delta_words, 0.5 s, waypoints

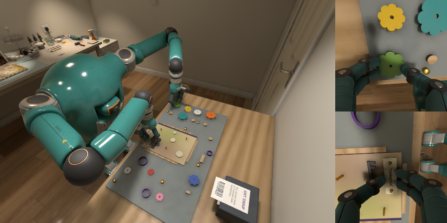R -106 607 482, -1 100 -1, -89 0 46, 17, tips 0 -18 145, 12 16 146, -12 16 147. L 31 606 745, 0 100 0, -58 1 -81, 34, tips 0 25 145, 12 -26 146, -12 -27 146. Base. Camera 641, -2 67 74, 100 3 0

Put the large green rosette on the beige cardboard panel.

R right 14 up 25 near 43 cw 3 open 1t500499500i500500500m500500500 L right 2 up 13 near 13 ccw 2 close 15t500495499i500502500m500505499
